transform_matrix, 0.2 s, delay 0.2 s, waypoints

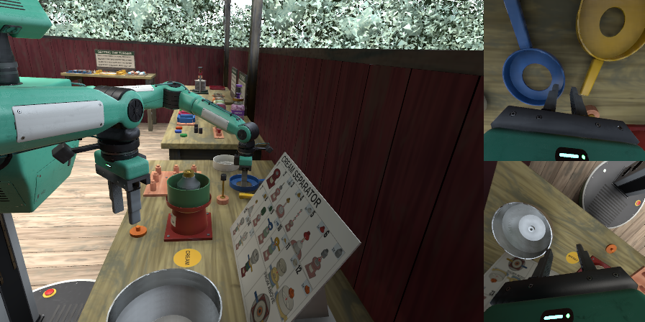R 387 -273 221, 0 -1 -100, -70 71 0, 48. L 710 237 37, 0 0 -100, -15 -99 0, 24. Base. Camera 532 -791 537, 15 92 -37, 99 -13 6
right matrix: -0.714 -0.701 -0.002 0.387 -0.701 0.714 -0.006 -0.273 0.005 -0.003 -1.000 0.221; gripper: 0.048
left matrix: 0.989 -0.150 -0.003 0.710 -0.150 -0.989 0.003 0.237 -0.004 -0.002 -1.000 0.037; gripper: 0.024
base: 0.000 0.000 0.000

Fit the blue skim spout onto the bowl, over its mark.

right matrix: -0.714 -0.701 -0.002 0.387 -0.700 0.714 -0.007 -0.274 0.007 -0.003 -1.000 0.220
left matrix: 0.989 -0.146 0.001 0.711 -0.146 -0.989 0.005 0.237 0.000 -0.005 -1.000 0.013
